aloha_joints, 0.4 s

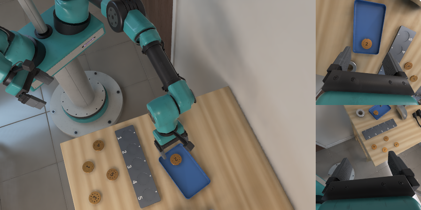R joints -14 -6 138 -23 9 159, 456 -223 288, 63 35 -69, 67 -70 25, 94. L joints -14 67 40 159 -55 4, 859 -36 122, 38 -11 -92, -26 -97 1, 83. Camera 1029 -270 1116, -30 29 -91, 73 68 -2
[-0.243, 1.174, 0.691, 2.771, -0.965, 0.075, 0.88, -0.248, -0.106, 2.417, -0.407, 0.154, 2.783, 1.00]

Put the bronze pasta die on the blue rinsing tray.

[-0.248, 1.135, 0.745, 2.768, -0.957, 0.084, 1.00, -0.247, -0.106, 2.417, -0.411, 0.154, 2.786, 1.00]
